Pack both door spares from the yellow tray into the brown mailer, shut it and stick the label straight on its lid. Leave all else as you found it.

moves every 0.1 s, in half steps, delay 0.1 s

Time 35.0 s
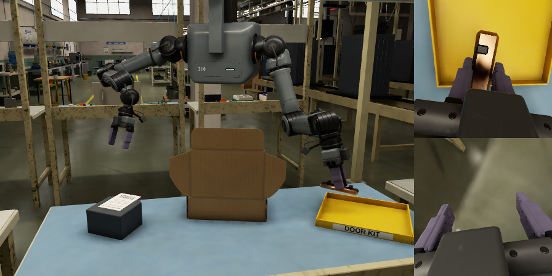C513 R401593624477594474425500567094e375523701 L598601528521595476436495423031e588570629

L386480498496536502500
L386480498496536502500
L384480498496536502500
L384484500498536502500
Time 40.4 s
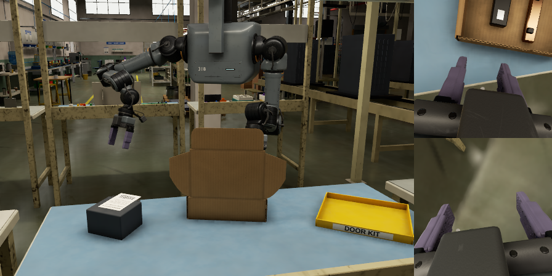C513 R401593624477594474425500567094e375523701 L536598557488591459401491510047e571576659

hold
B500500501
B498501511
B496504528
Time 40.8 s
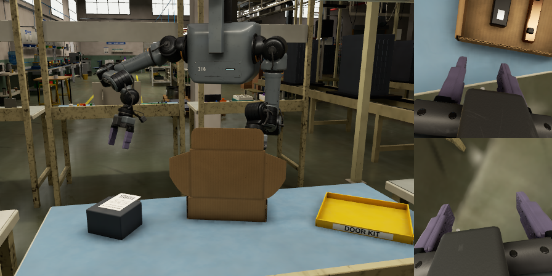C513 R402593623477594474425500566094e375523699 L537598557488591459401491509047e571576659

B494506544
L506500500 B492507554
B492507557
B493506551
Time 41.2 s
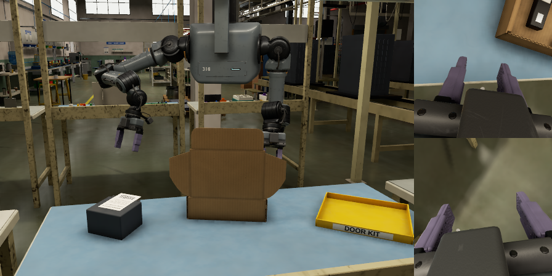C513 R417593608482594471415500553094e379523679 L561598564495591458401491493047e578576671

B494504539
B497502520
hold
hold
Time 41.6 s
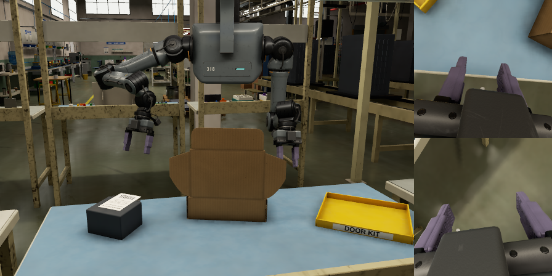C513 R425593602484594470412500547094e381523670 L572598569498591458401491486047e580576677

hold
hold
hold
hold
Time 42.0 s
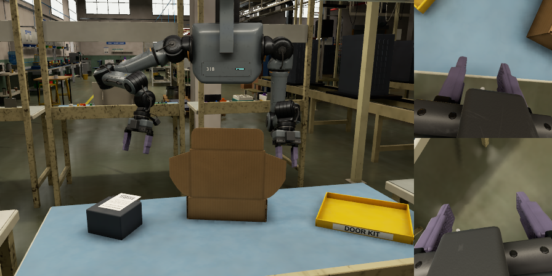C513 R424593602484594470412500547094e381523670 L571598569498591458401491486047e581576676

hold
hold
Le510500505
Le519500509
hold
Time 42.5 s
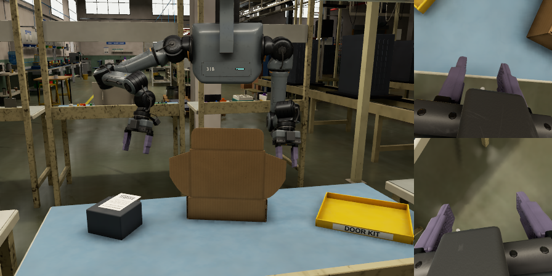C513 R424593602484594470412500547094e381523670 L571598569498591458401491486047e582576677

Le518500503
hold
Le520498499
hold
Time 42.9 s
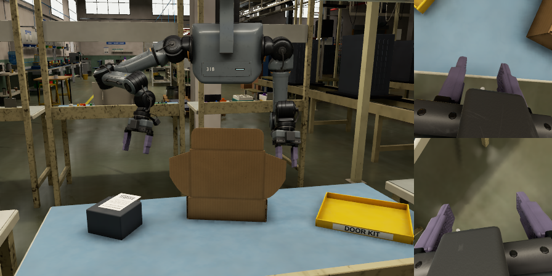C513 R424593602484594470412500547094e381523670 L571598569498591458401491486047e586576678

Le518498493
R500500500500500500462 L500500500500500500509
R503498490500494502500 L499498492500504498500
R509494477500486504500e505500478 L499494484502512498500e483502479
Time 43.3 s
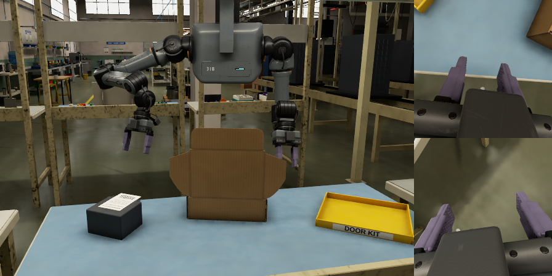C513 R424593602484594470411500546094e381523670 L571598569498591458401491487047e587576676

R519488453500474504500e505494462 L498486468504526498500
R528484432502460502500e509492451 L495480450502540496500
R535482420506448498500e510486445 L492472436499552492500
R540480413508440493500e512476439 L493468426495558490500
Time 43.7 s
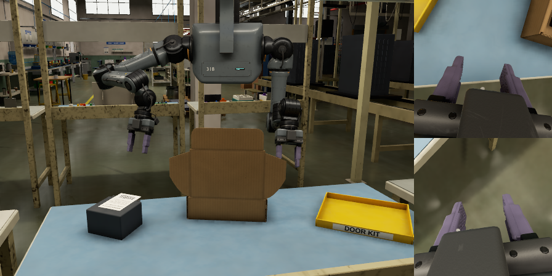C513 R430590588492594468402498517056e383521660 L570594559489591461402495517056e573575664

R542478411507436491500e512468437 L493466420491560489500
R542476411505434490500e518474437 L493466418487562485500
R542476411501434490500e526488438 L495466418485560483500
R544478411497434490500e534492436 L495466420485558481500
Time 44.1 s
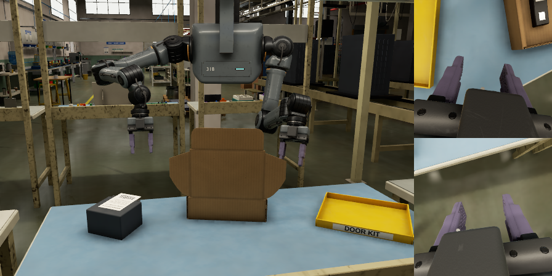C513 R438586570511596473404504474056e387516645 L569588542480590461417506555056e563569645

R542476409493434490500e538482431 L495466420487560481500
R542474405487434491500e544482431 L495466422489560483500
R542474403483436489500e552488430 L495468426491560487500
R544476405481436489500e561484428 L496470432495560492500
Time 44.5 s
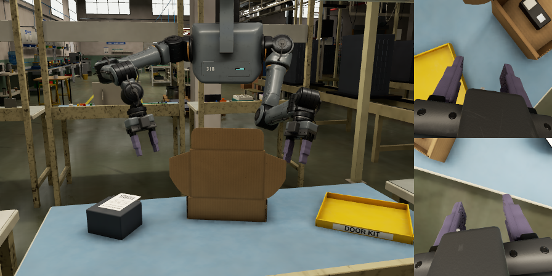C513 R449580547534591478434507426056e398513629 L567579523473589464457522588056e562559626

R542476405477438489500e569474425 L494474442502556504500
R542476405475440488500e585464420 L491476451507554516500
R535480418477448489500e595460426 L490480465507546522500
R530484434479458491500e600460435 L492482474508536524500
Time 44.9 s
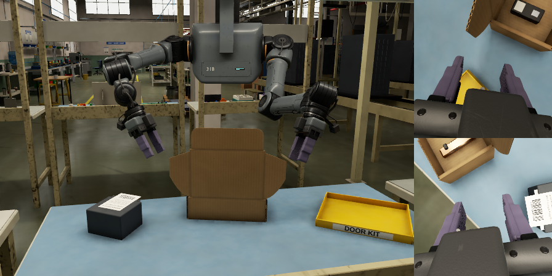C513 R459574527551584483474496404056e417505612 L565574512453587482494517598056e565541606

R523490450484468493500e601462445 L493490484507528522500
R514492463488478495500 L495492490505520516500
R504488474490486497500 L496494494503512510500
hold
